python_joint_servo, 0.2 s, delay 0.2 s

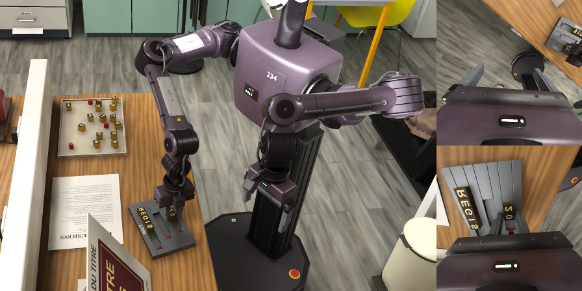R joints 96 3 -114 82 -67 10 94, 476 25 851, 0 0 -100, -96 27 0, 28. L joints 157 45 -147 102 -82 40 127, 457 334 1126, 0 0 -100, 0 -100 0, 110. Torso joints 715. Base. Camera 1175 827 2029, -56 -52 -64, -74 67 10
right.servo_j([1.683, 0.061, -1.995, 1.423, -1.170, 0.167, 1.643])
right.gripper.move(0.028)
left.servo_j([2.734, 0.785, -2.558, 1.772, -1.435, 0.694, 2.211])
left.gripper.move(0.110)
torso.move(0.715)
base.move(0.000, 0.000, 0.000)

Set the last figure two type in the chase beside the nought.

right.servo_j([1.692, 0.064, -1.987, 1.431, -1.179, 0.172, 1.645])
right.gripper.move(0.033)
left.servo_j([2.735, 0.786, -2.558, 1.772, -1.436, 0.694, 2.211])
